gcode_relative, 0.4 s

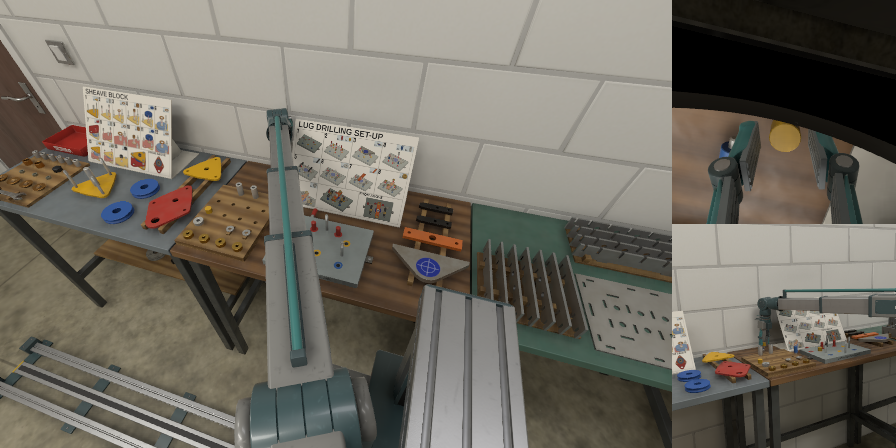R 473 -843 37, 4 -12 -99, -97 -26 0, 37. Base. Camera -21 93 786, 20 -67 -72, -96 -29 0

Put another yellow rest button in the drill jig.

G91 G1 X0.0 Y0.1 Z-1.0 A0.5 B0.2 C0.0 S11.8
